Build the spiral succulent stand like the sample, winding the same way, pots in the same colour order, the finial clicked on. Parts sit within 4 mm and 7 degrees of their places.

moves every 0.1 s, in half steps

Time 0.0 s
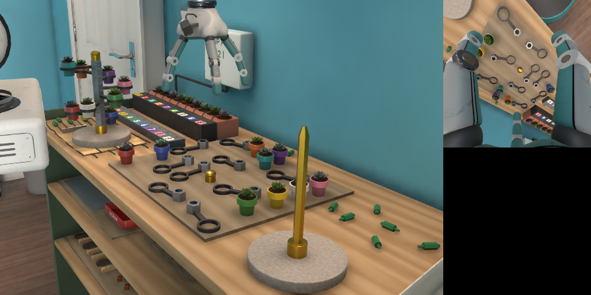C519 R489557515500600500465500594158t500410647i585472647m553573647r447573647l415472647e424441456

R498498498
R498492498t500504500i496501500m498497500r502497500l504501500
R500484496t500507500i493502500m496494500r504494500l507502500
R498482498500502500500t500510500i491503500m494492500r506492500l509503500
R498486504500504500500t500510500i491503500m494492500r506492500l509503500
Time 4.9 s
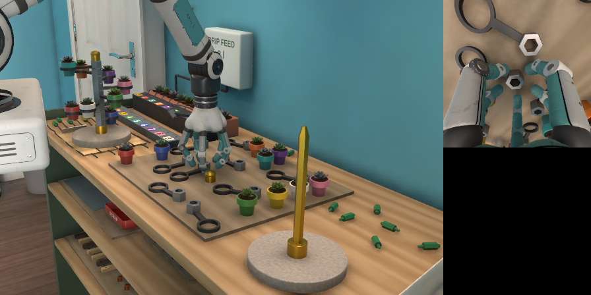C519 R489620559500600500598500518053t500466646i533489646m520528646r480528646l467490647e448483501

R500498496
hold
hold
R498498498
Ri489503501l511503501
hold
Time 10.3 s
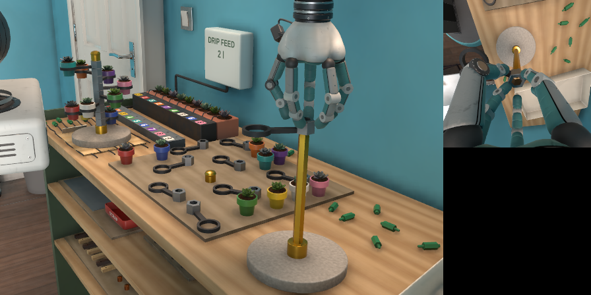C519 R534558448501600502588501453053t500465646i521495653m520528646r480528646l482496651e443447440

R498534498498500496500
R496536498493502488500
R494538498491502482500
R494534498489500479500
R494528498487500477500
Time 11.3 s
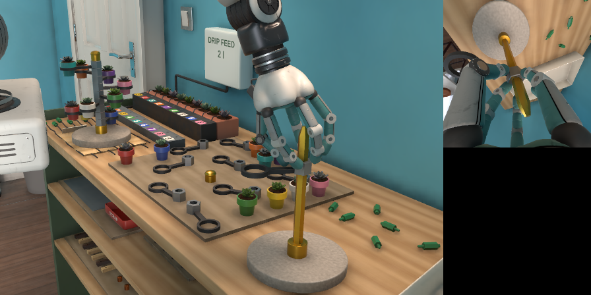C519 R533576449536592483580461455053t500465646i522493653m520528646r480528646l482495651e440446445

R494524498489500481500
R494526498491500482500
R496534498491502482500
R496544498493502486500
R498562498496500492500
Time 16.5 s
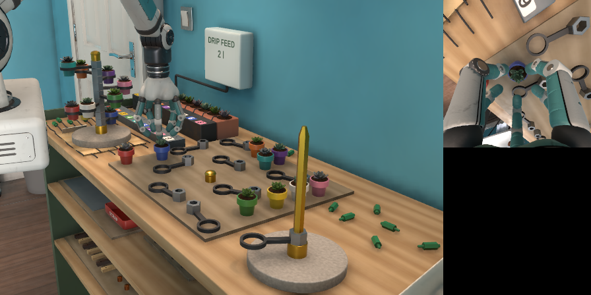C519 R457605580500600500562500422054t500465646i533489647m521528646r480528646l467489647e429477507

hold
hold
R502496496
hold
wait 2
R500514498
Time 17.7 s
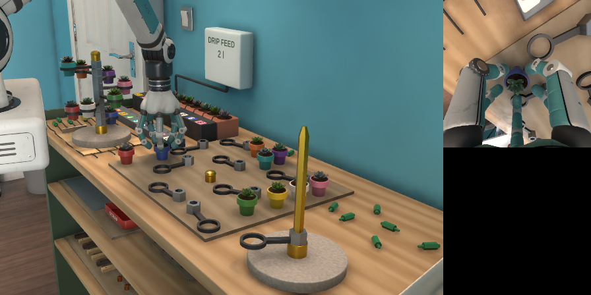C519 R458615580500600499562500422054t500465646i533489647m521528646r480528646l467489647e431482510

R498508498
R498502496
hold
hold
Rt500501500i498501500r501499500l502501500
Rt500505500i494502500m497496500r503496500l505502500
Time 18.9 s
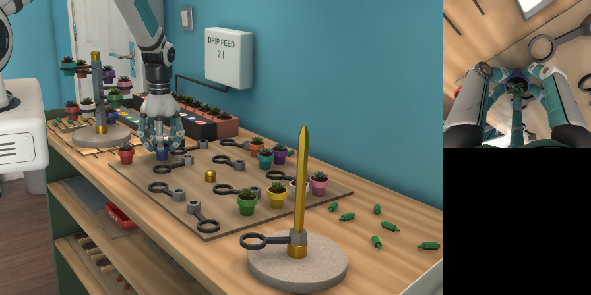C519 R457616580500600500562500422041t500472647i527491647m517523647r483523647l473491647e431483510

R500496498t500510495i485505492m492488493r508488493l515504493
R502482494i485505493m492489494r508489495
R503466486t500509496
R516462459500502500500i486504494m493490495
R530468428500504500500l514505494
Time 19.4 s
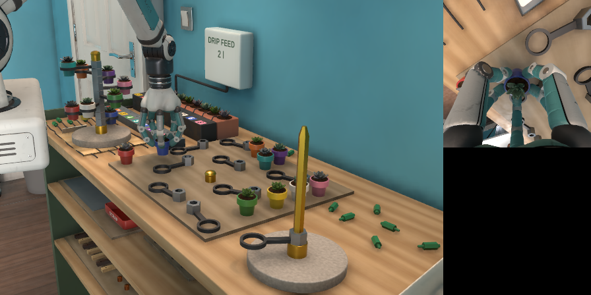C519 R459611576500600500562500422039t500473646i526492646m516522646r484522646l474491646e431478507

R542474399500506500500
R547478381500506500500
R551482375500508500500
R551486373500508500500
R551490373500510500500
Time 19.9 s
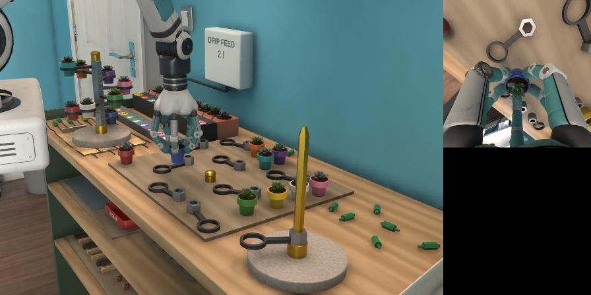C519 R472606545500600501557501418039t500473646i526492646m516522646r484523646l474492646e437464491

R551490373498510500500
R553488375498510500500
R553488375498510500500
R551490373498510498500
R551490373498510498500
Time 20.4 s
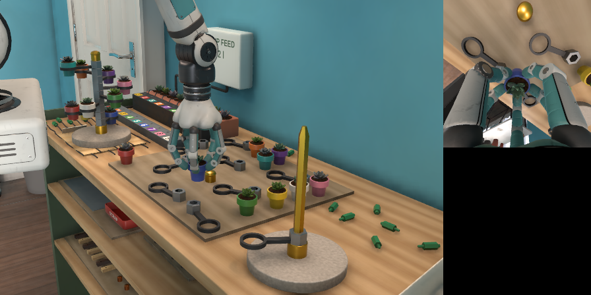C519 R486604514499600500549501413039t500473646i526492646m516522646r484523646l474492646e444456473

R553488375500510500500
R553490375500510500500
R553490373498510498500
R553490373498508498500
R553490375498508500500
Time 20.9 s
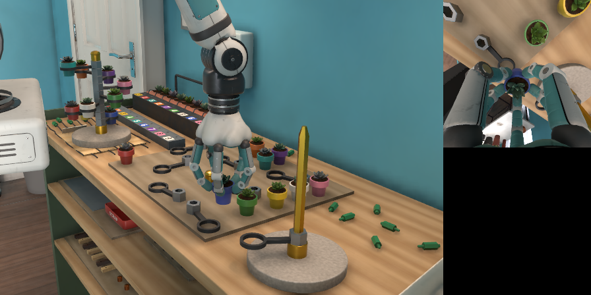C519 R500601480500600501541501409039t500473646i526492646m516522646r484523646l474492646e450453456

R551492377498508500500
R546494389498506500500
R539496410498504500500
R527504440
R514508467
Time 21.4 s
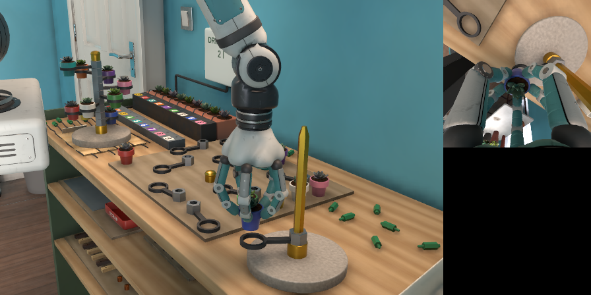C519 R512600451499600501535501406039t500473646i526492646m516522646r484523646l474492646e455454443

R505506486
Rm492490495r508489494l514504494
R500498500500500498500
hold
hold
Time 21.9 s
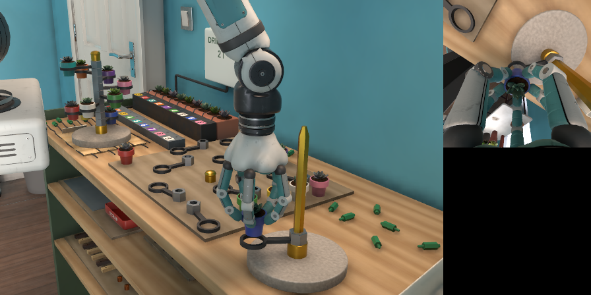C519 R514602448500600500535500406039t500473646i526492646m516522646r484522646l474492646e456455443

hold
R498498498
hold
hold
R498500500
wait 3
R498510494
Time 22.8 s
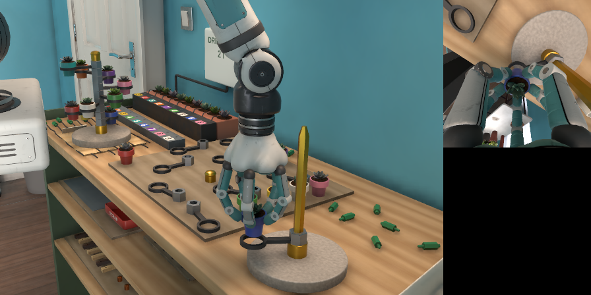C519 R513602448500600500535500406039t500473646i526492646m516522646r484522646l474492646e456455443

R498522492
R498530494
R500532498
R498528500
R498520500
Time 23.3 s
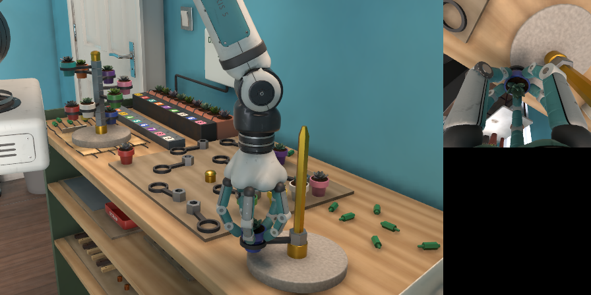C519 R513610448500600500535500406039t500473646i526492646m516522646r484522646l474492646e461459443

R498510498i487503494r508488493
R498502498
hold
hold
R498500500t500505498i493502497m496495497r504494497l507502497
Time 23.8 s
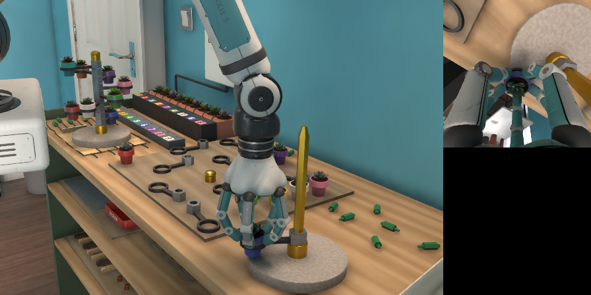C519 R513611448500600500535500406039t500473646i526491646m516522646r484522646l474491646e462460443

Rt500501500i499500500m500499500r500500501l501500500
R498500498t500499500i501500500m500501500r500501500l499500500
Rm500501500
Rt500499499m500501499r500500499l500500499
Ri501500500m501501500r499501500l499500500
Rt500495500i505498500m503504500r497504500l495498500
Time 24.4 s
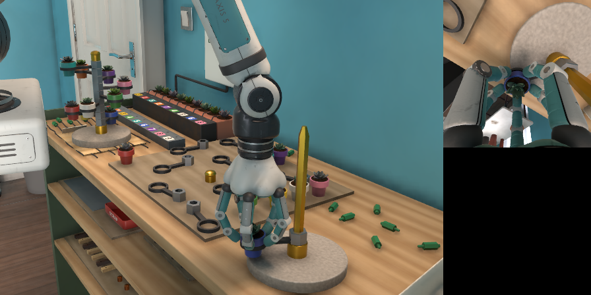C519 R513612448500600500535500406043t500470646i528491647m517524646r483524646l472491647e463461443

R498486498i507498500r497504500l495498500
R498464498i505498500
R496446506i502499500
R493438518m501501500l499500500
R487442545t500499500
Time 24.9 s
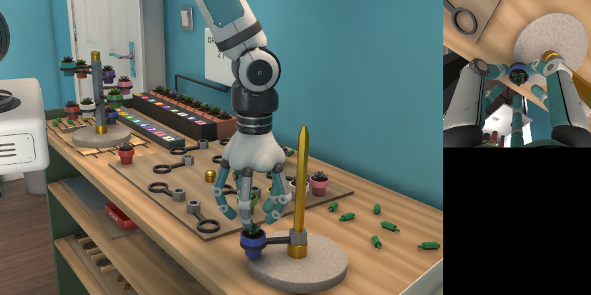C519 R512600451500600500535500406053t500466646i534489647m520528646r480528646l467489647e455455443

R476454577
R468468602
R463480616500498500500
R461490620500496500500
R461496622500494500500
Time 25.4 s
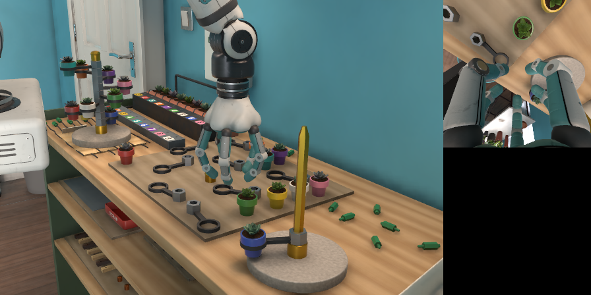C519 R503594481501600499537499407054t500465646i534489647m520528646r480528646l467489647e446450455

R461500622502492500500
R461504620502490502500
R463508620502488502500
R465510622502488500500
R463514620502488500500
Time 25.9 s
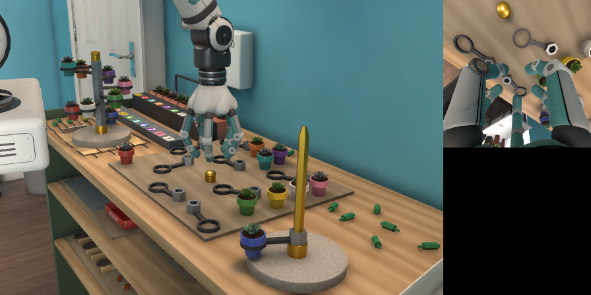C519 R493596515500600499546499411054t500465646i534489647m520528646r480528646l467489647e443454471

R461516618502488500500
R463518618502488500500
R463520618502488502500
R463522618502488502500
R463524616502490500500
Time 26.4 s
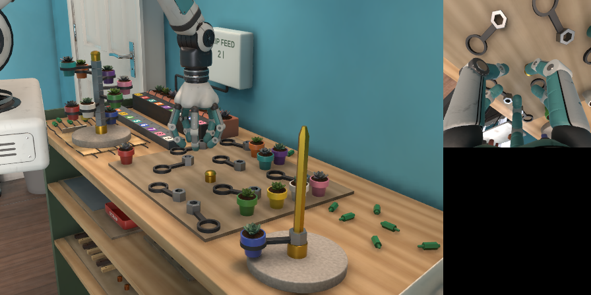C519 R483602548500600499556499417054t500465646i534489647m520528646r480528646l467489647e441465489

R466524608504492500500
R471522592502494500500
R478518567502496500500
R486518541
R495512516
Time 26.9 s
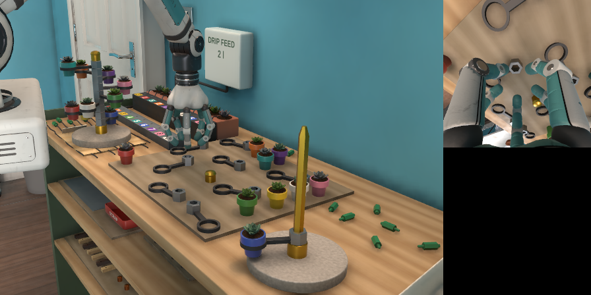C519 R477608568500600499559499420054t500465646i534489647m520528646r480528646l467489647e439476502

R498504502
R498498498
hold
hold
R500514498
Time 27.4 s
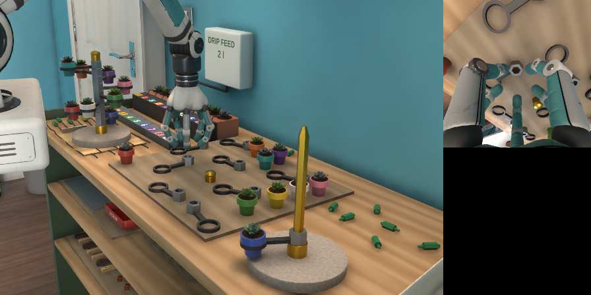C519 R477609569500600500559500419054t500465646i534489647m520528646r480528646l467489647e439477502

R500530498
R500540498
R500538498
R500530498
R500518498
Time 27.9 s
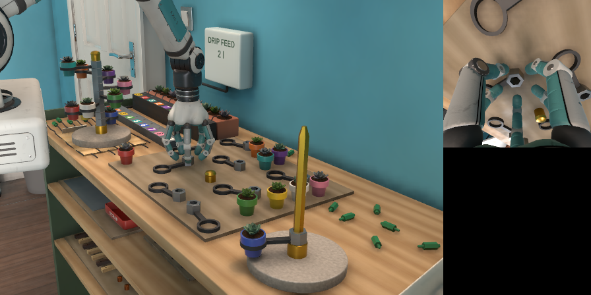C519 R477619569500600500559500419054t500465646i534489647m520528646r480528646l467489647e441483505

R498508496
hold
hold
hold
Ri489504501l511504501
hold
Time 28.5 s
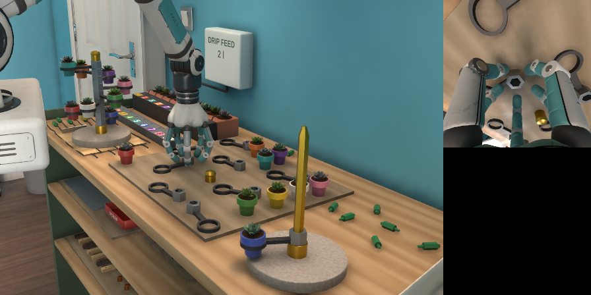C519 R477620569500600500559500419054t500465646i532490647m520528646r480528646l468490647e441484506

Ri489504501l511504501
Ri489504500l511503500
Ri488504499l512504499
Ri487504498l513504498
Ri486504497l514504497
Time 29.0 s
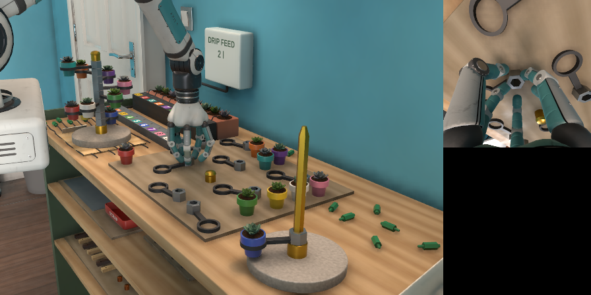C519 R477619569500600500559500419054t500465646i520495651m520528646r480528646l480495650e441484506

Ri483503495l516503495
Ri482502493l518502493
Rl518501493
Ri483501493
hold
R498500496
R500480496
R501456490500498500500
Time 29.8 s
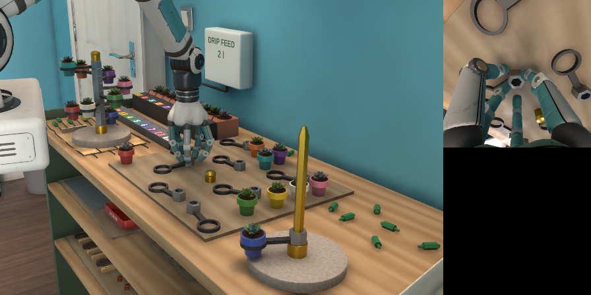C519 R477618569500600500559500419054t500465646i520496652m520528646r480528646l481496652e441483505

R512432467500496500500
R527418440500494500500
R539416416500492500500
R546420399500490500500
R550424393500488500500
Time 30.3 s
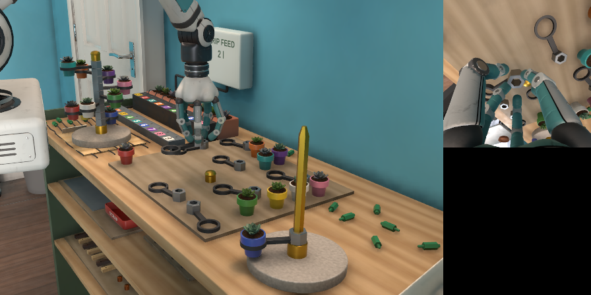C519 R485597551500600501564500424054t500465646i520496652m520528646r480528646l481496652e441465490

R550428389498486500500
R552432387498486500500
R554434387498486500500
R554436385498484500500
R554438385498484500500
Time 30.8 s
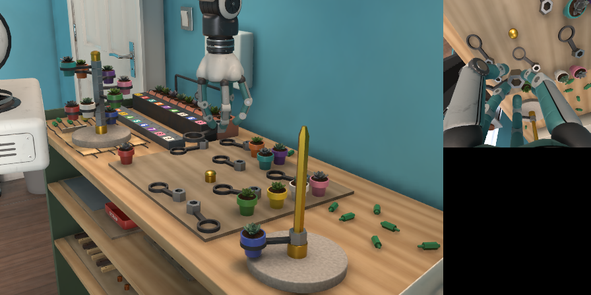C519 R500579521500600500574500433054t500465646i520496652m520528646r480528646l481496652e440451469

R555442383498484500500
R555444383500484500500
R555444383500484500500
R555446381498486500500
R557450379498486500500
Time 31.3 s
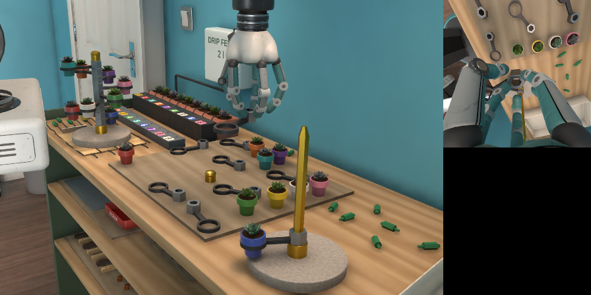C519 R515564489500600501583501445054t500465646i520496652m520528646r480528646l481496652e437445453

R557452379498486500500
R557454379498488498500
R555456383498490498500
R550462395498492500500
R541470412498492500500
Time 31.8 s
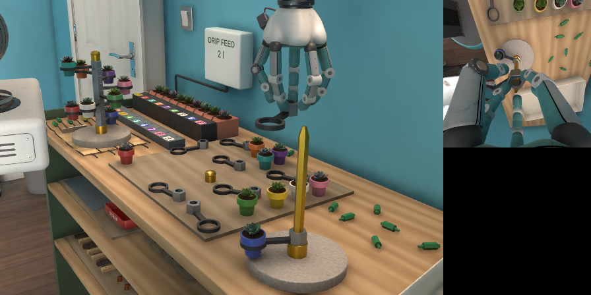C519 R529553460500600501589500453054t500465646i520496652m520528646r480528646l481496652e439445443

R527486440
R514498465
R505502486
hold
R498498500
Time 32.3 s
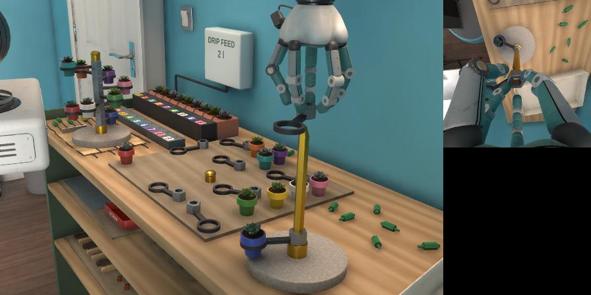C519 R534551449500600500590500456054t500465646i520496652m520528646r480528646l481496652e442446441

hold
hold
R496504498498500494500
R496510500495500490500
R494512500495500490500
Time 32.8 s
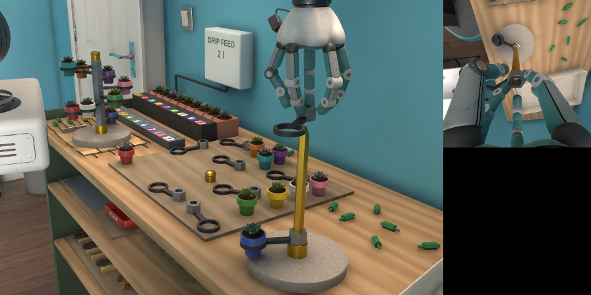C519 R534552449504600498590496456054t500465646i520496652m520528646r480528646l481496652e440445441

R494518500496502492500
R496526500
R498532498
R498538498498500496500
R496540498495500490500
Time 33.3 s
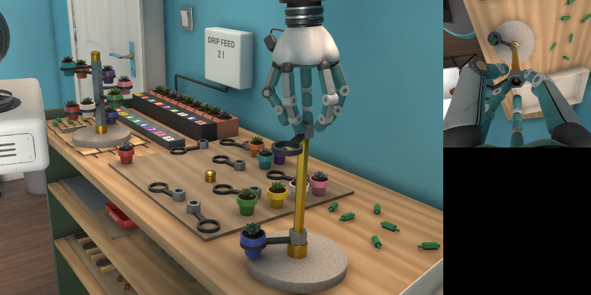C519 R534561449508600495589491455054t500465646i520496652m520528646r480528646l481496652e442446442

R494538500491500482500
R494536500489500479500
R494534500489500477500
R494534498489500475500
R492532498487500475500
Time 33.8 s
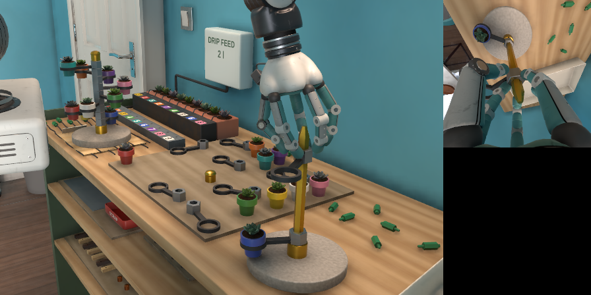C519 R533570449525596487586472457054t500465646i520495652m520528646r480528646l481495652e440445444

R492532500487500475500
R494532500489500479500
R494530498491500480500
R496534498493500482500
R496550498493500486500
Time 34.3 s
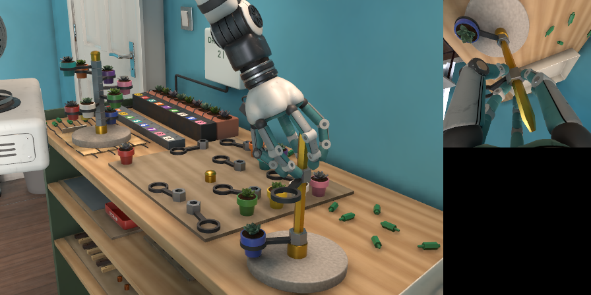C519 R533580450545586477577449462054t500465646i520495652m520528646r480528646l481496652e442447448

R498568498495500490500
R498582498
R498580498
R498562498
R500538498
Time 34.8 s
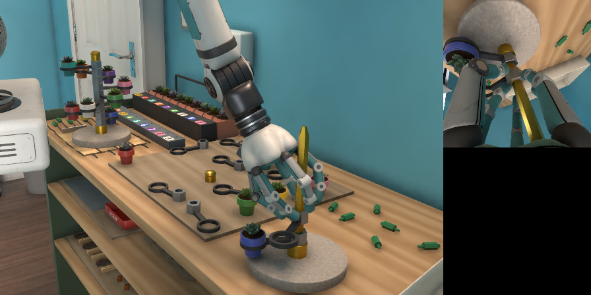C519 R532600450548584475575446463054t500465646i520496652m520528646r480528646l481496652e457457453

R500514498
hold
R498498498
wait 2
R498500498i489501496l511501496
Ri498500499l502500499
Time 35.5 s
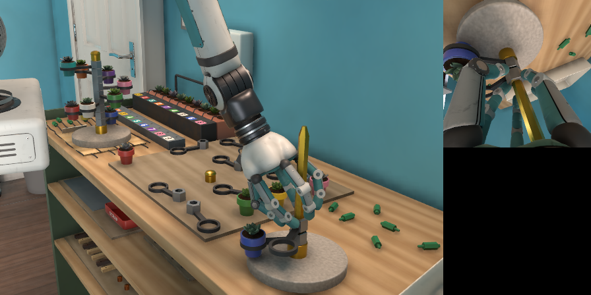C519 R532602450548584475575445463054t500465646i521495652m520528646r480528646l481496652e458458453

R500500498i501500500l499500500
Rt500499500m501501500r499501500
Rt500498500m501502500r499502500l500500499
Rt500498500i501500499m501502500r499502500l500500499
Rt500495500i504499499m503504500r497504500l497499499
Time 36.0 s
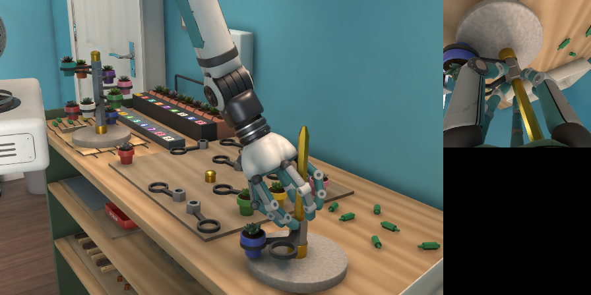C519 R533603450548584475575445463057t500463646i522495652m521530646r479530646l479495652e459459453

R488488503i502498497l498498497
R472470510t500498500i500498496m502502500r498502500l499498496
R451448523500498502500i501498496r500499500l498498496
R430428534498494504500t500502500i504498498m499499500l495498498
R428426540496488508500t500502500i507497499m499498500r502498500l493497499
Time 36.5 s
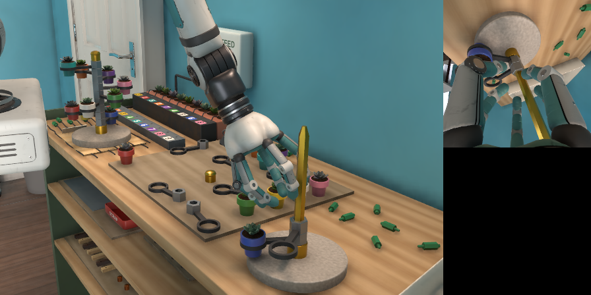C519 R525595454548584476576446464064t500460646i523493647m524533646r477532646l477493647e446450453

R440440541495480516500t500503500i509497499m498498500r502498500l491496500
R452452541495476520500t500503500m498497500r502498500l492497500
R465462548493472522500t500503500i505498500r501498500l495498500
R475474559493466526500i502499500m499498500
R494494570496460528500
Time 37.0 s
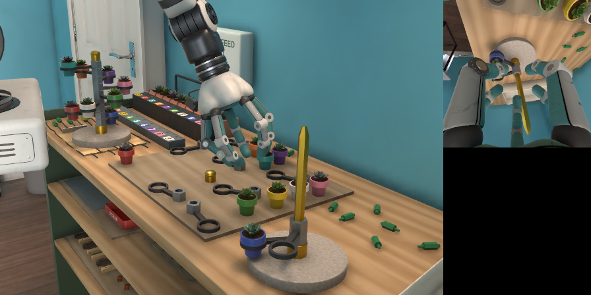C519 R510580469537591481591460488056t500464646i533490646m521529646r479529646l467489647e431443452

R514516575498456530500
R528532573498454530500
R536538562500454528500
R541540556501454526500
R547548559504450528500
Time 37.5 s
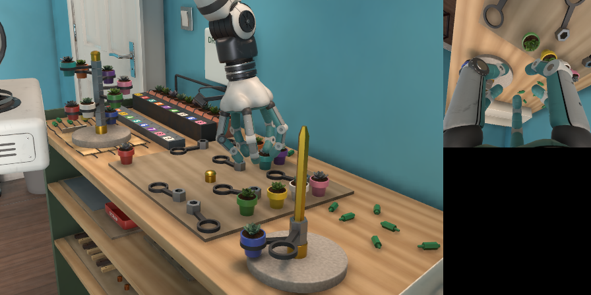C519 R517588488517598491595486528055t500465646i533489646m521529646r479529646l467489647e446452461

R552556565505448526500
R552558565509454522500
R543552556509464516500
R528540534505478510500
R513526517502488504500
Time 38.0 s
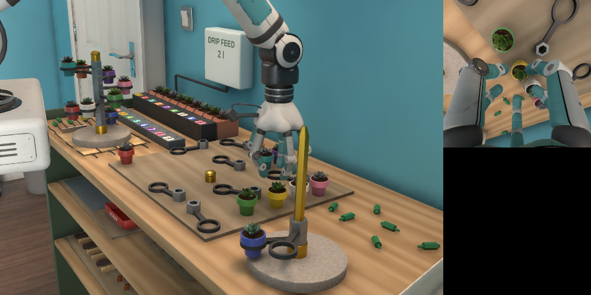C519 R529603504500600499580501561055t500465646i533489646m521529646r479529646l467489647e464470470

R504512506
hold
R500498496502500500500
hold
hold
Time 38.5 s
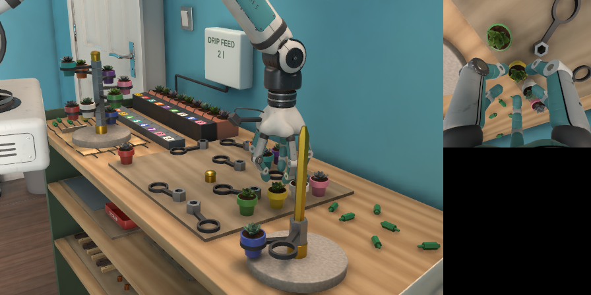C519 R530605505500600500578500562055t500465646i533489646m521529646r479529646l467489647e465472470

R498514500
R496530500
R498538498
R498538496
R498530496
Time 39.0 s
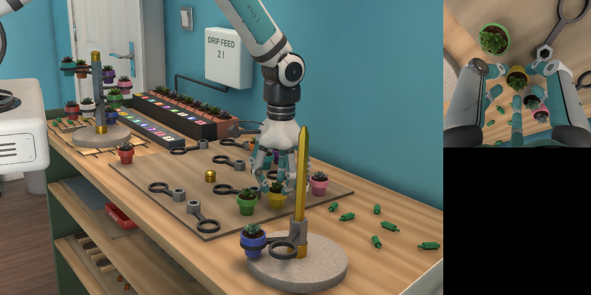C519 R530613505500600500578500562055t500465646i533489646m521529646r479529646l467489647e468476472

R498522498
hold
R498502498
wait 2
Rt500501500i499500500r501499500l502501500
Rt500504500i496501500m497497500r503496500l505502500
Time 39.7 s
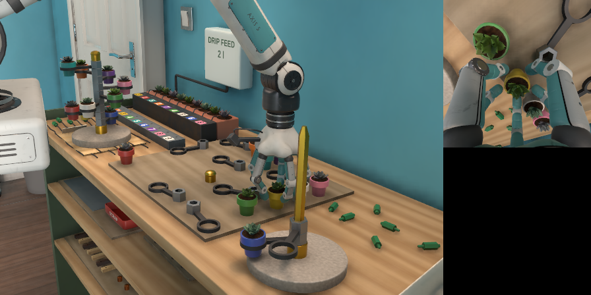C519 R530616505500600500578500562054t500465646i533489646m521529646r479528646l467489647e469478473

Rt500508500i492502500m495494500r505494500l508503500
Rt500510500i491503500m494492500r506492500l505501500
Rt500504500i496501500m498496500r503496500l505501500
Rt500500499m500499500r501499500l502500500
Rt500504498i494502497m497496497r504495497l507502497
Rt500508496i489504494m493491495r507490494l512504494
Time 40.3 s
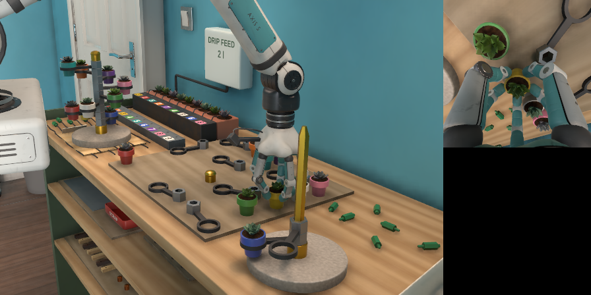C519 R530616505500600500578500562041t500472646i527491647m517523646r483523647l473491647e469478473

R500494498t500510496i486505493m492489494r508488493l514505493
R500474498
R500450496i487504494
R498416496
R498388498
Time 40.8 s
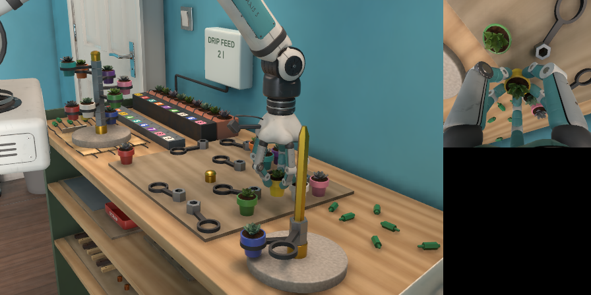C519 R530606505500600500578500562039t500473646i526491646m516523646r484522646l474492646e465472471

R498372496500504500500
R497370490500510500500
R499372478500516500500
R498376462500520500500
R497386440500524502500
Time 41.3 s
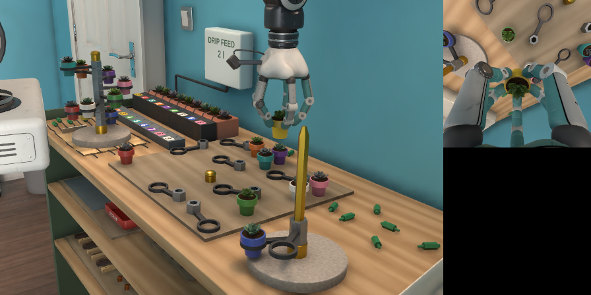C519 R529571501501600500585499553039t500473646i526491646m516523646r484522646l474492646e451455462

R493398418500528502500
R492418400500530500500
R492438386498530500500
R491458378498532502500
R491470374500532502500
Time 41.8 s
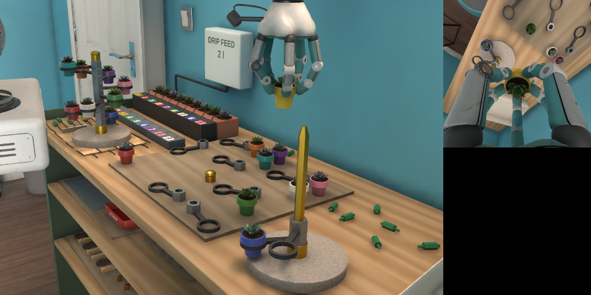C519 R527551474500600500596500527039t500473646i526491646m516523646r484522646l474492646e439445448

R491484370500532500500
R491498370498532500500
R491520380498530500500
R492544396498526500500
R493572416498524500500
